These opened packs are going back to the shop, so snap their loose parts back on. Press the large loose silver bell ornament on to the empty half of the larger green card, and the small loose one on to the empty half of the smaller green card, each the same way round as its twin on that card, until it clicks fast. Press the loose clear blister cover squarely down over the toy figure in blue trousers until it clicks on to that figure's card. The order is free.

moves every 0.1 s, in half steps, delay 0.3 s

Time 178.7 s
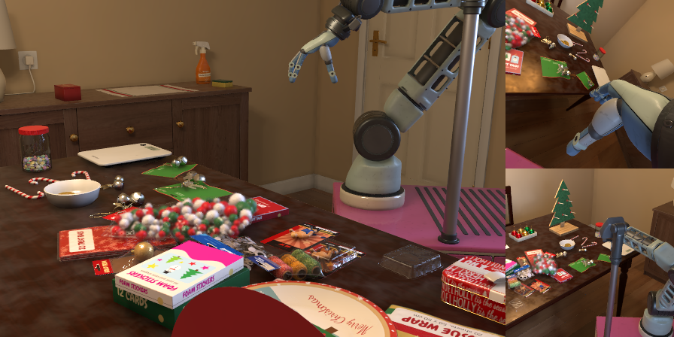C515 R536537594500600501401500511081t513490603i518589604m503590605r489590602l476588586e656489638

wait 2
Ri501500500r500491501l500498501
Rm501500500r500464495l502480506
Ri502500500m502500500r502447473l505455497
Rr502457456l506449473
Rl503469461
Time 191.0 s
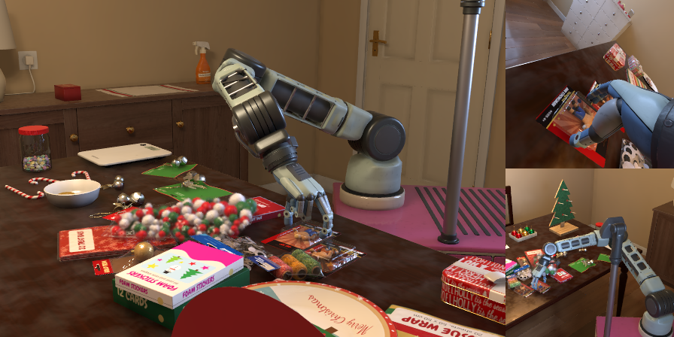C515 R525591492500600500575500434068t513499604i520580605m505580605r492534552l482533548e490536610

Rr500500502
hold
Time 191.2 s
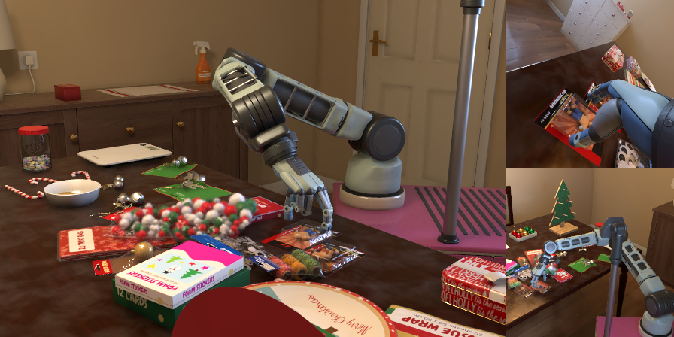C515 R525589492500600500575500434068t513499604i520579605m505580605r492535553l482533549e490535610

Rt500509500i500490500m500491500r500499501
Rt500513500i500487500m500488500
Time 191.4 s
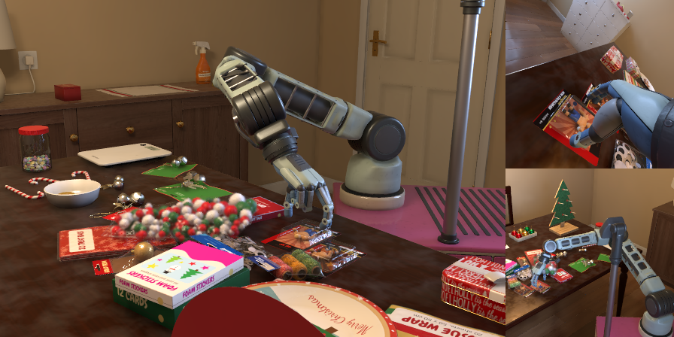C515 R525587492500600500575500434068t512499604i520579605m505580605r492535554l482533549e491535610

Rt500512500i500489500m500488500
Rt500504500m500495500
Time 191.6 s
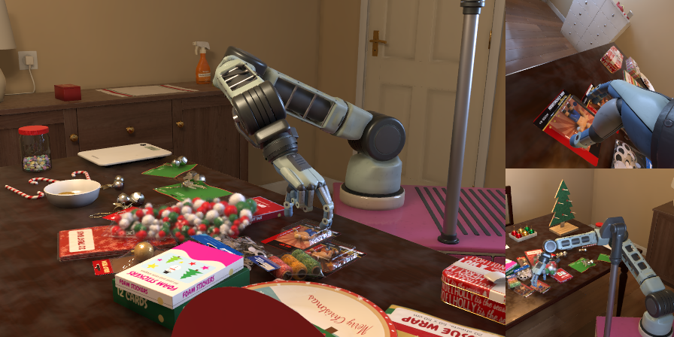C515 R525587492500600500575500434068t512499604i520579605m505580605r492534555l482533550e491535610

Ri500499500m500499500
Rt500504500i500497500m500498500r500500499
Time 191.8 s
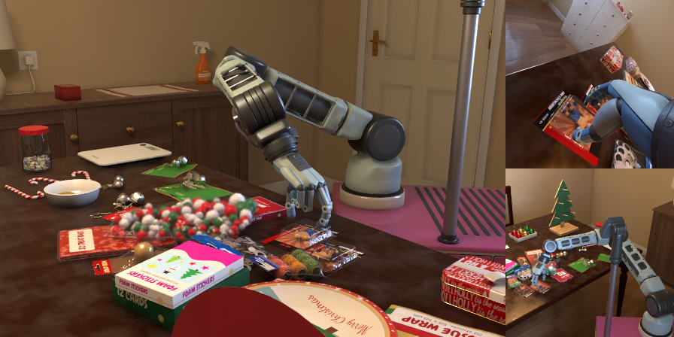C515 R525587492500600500575500434049t512508604i520569605m505571605r492534555l482533550e491535610

Rt500502500i500499500r500500501
Rt500503500i500498500m500497500r499500500
R501500502t501500500i500501500m500499500r500500501
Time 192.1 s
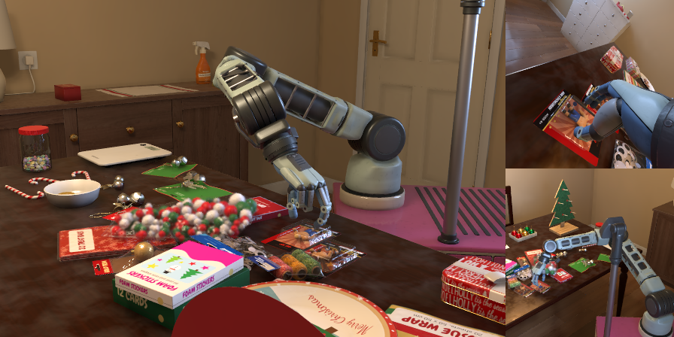C515 R525587492500600500575500434044t512511604i520566605m505568605r492534555l482533550e491535610

R501506502t501500500
R501510502t500499500
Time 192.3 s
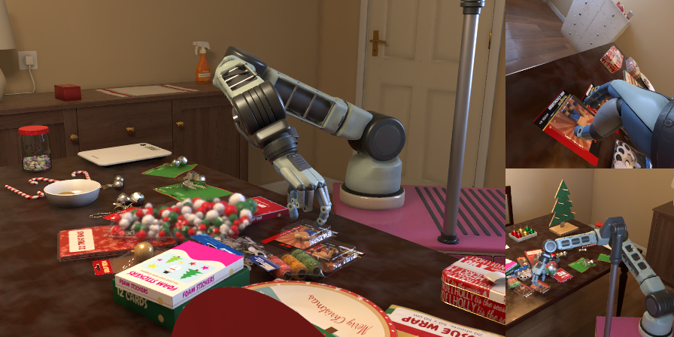C515 R525587492500600500575500434040t512513604i520565605m505566605r492534555l482533550e491535610

R503510500
R503508500
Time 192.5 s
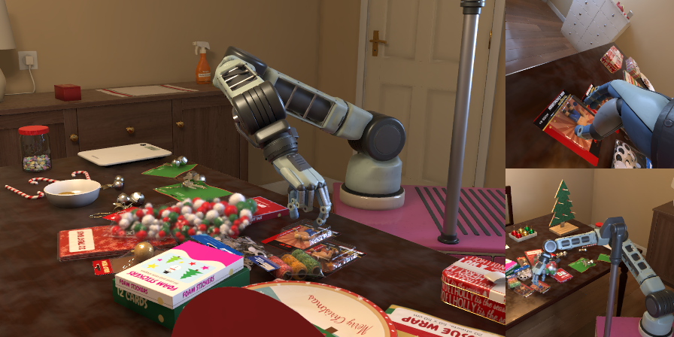C515 R525588492500600500575500434039t513513604i520565605m505565605r491534555l482533550e491535610

R501510502m500501500
R501514502t500501500
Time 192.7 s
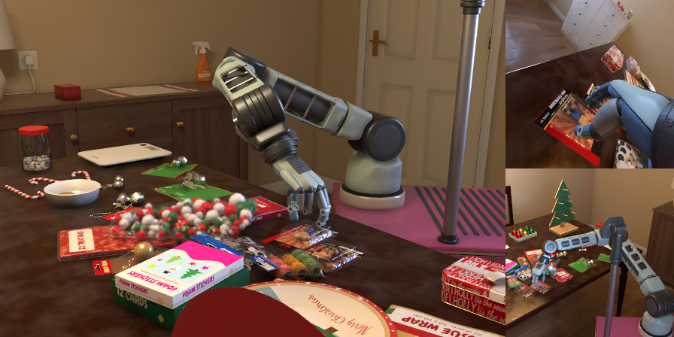C515 R524589492500600500575500434040t513513604i520566605m505565605r492534556l482533550e490535610

R501516502
R501518502m500502501
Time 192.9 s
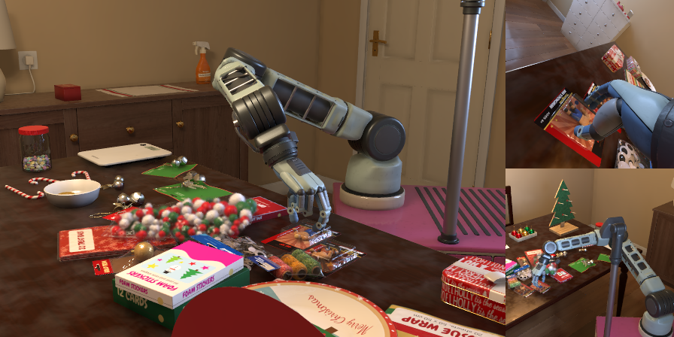C515 R525589492500600500575500434040t513512604i520566605m505564605r492534556l482533550e490536610

R501520502
Rt500502500i500500501
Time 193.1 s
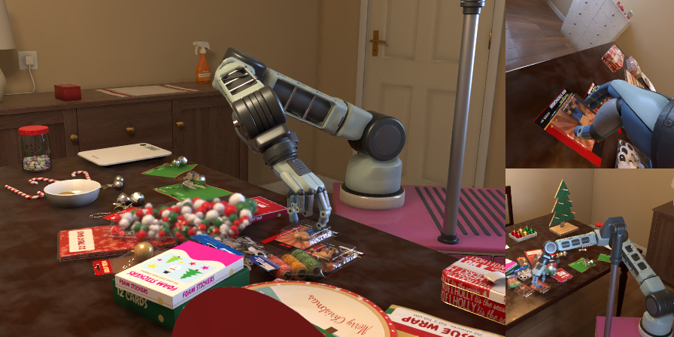C515 R525590492500600500575500434040t513512604i520566605m505565605r492534556l482533550e490536610

hold
Rm500503501
R501522502
hold
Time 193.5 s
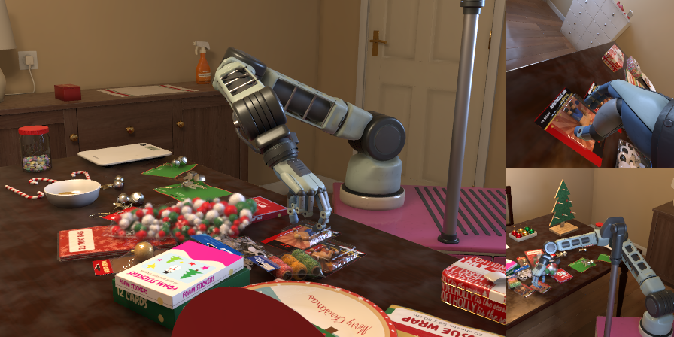C515 R525590492500600500575500434040t512512604i520565605m505565605r492534556l482533550e490536610

R500506500t500503501
R500478500
R491446505500502500500t500503500i500498500m500499500
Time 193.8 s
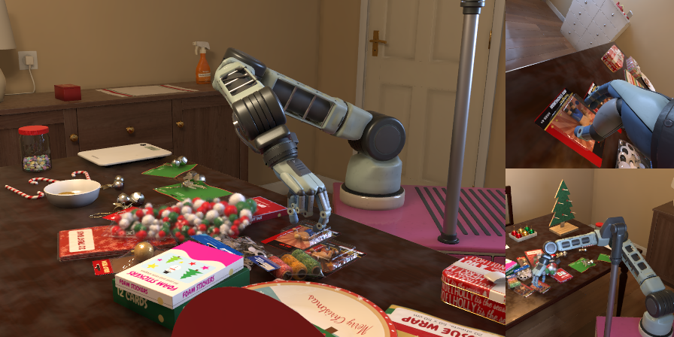C515 R525590492500600499575499434040t512512604i520565605m505565605r492534556l482533550e490536610

R479422512497508497500t500501500
R455424524495514497500t500503499m500499499e494474543
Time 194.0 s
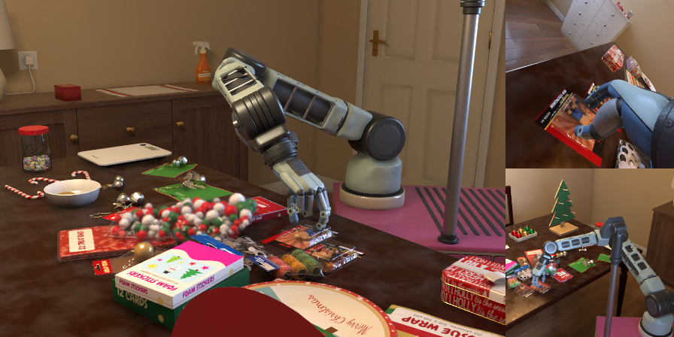C515 R524589492500600500575500434040t512513605i520566606m505566605r492534556l482533550e490536610

R428436535495520497500t500507499i500497500m500497500r500500498l501500499e489480560
R408454546496526495500t500502500i500498500m500499500r499500500l501500500e485482571
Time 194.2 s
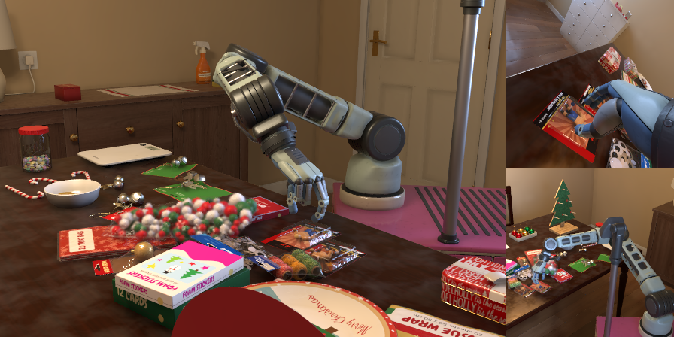C515 R523582493501600500574499433038t513515605i520565606m505566605r492534556l482533550e491533611

R399476550497528497500t500498500i500499499m500498500l500500501e484490572
R395490551496528498500i500501500m500499500r500500501l500500501e482498571
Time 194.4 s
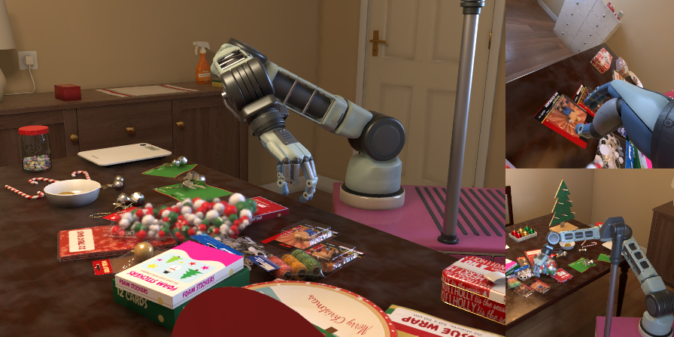C515 R517575496502600497570497428035t513517604i520564606m505565605r492534556l482533550e491530616

R394496550495528497500i500501500e484502569
R393498553495528497500e486502565
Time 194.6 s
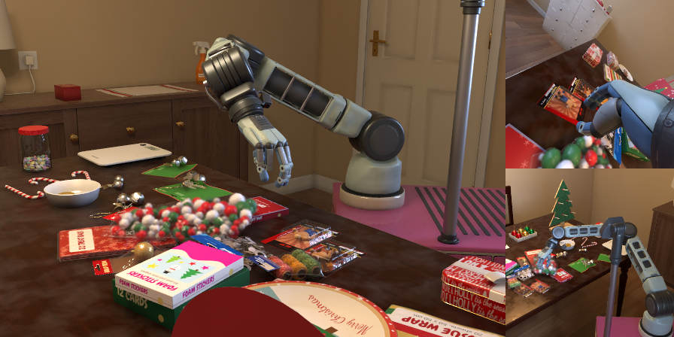C515 R506571501504600496561495421031t513519604i520562606m505564605r491533555l482533549e489528623

R395498551496528498500e489504560
R392498551494528499500e491504556
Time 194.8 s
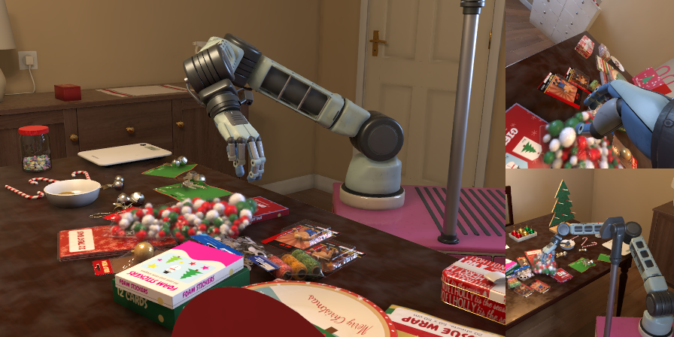C515 R494570506504600494553493415034t512516604i520563605m505563605r491533556l482533550e487528631

R394498550494528499500e493506552
R395498551496528498500e494506546
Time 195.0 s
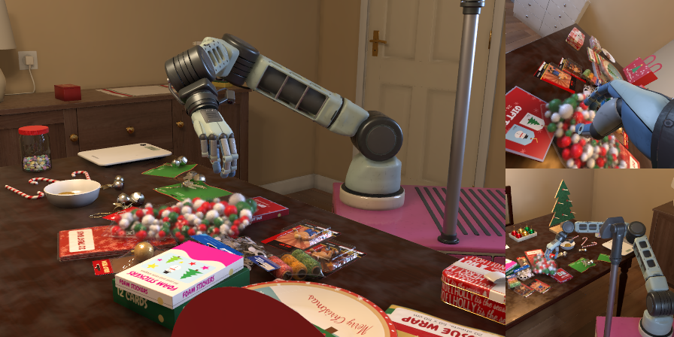C515 R482570512505600491543490410034t512516604i520563605m505563605r492534556l482533550e486528638

R395498551494528499500e495506542
R396502550494528499500e495510538
